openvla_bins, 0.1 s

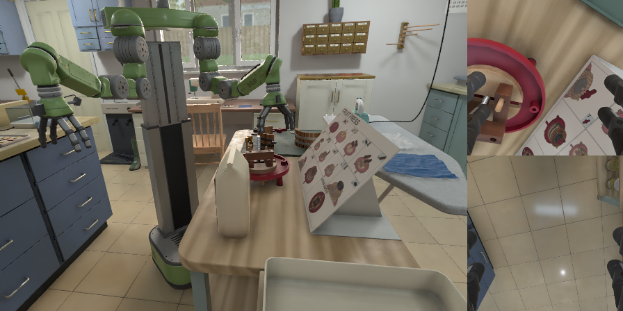R -535 -36 811, 3 93 37, 94 10 -32, 126, tips 18 -74 147, 18 74 147, -18 74 147, -18 -74 147. L 178 -116 1082, 9 98 17, 96 -13 26, 114, tips 19 65 147, 18 -65 147, -18 -65 147, -18 65 146. Base. Camera 462, -3 -93 -37

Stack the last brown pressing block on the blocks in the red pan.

128 128 128 128 128 128 255 128 128 128 128 128 128 128 128 128 128 128 128 143 126 138 131 123 127 231 128 128 128 128 128 128 128 128 128 128 128 128 128 128 128
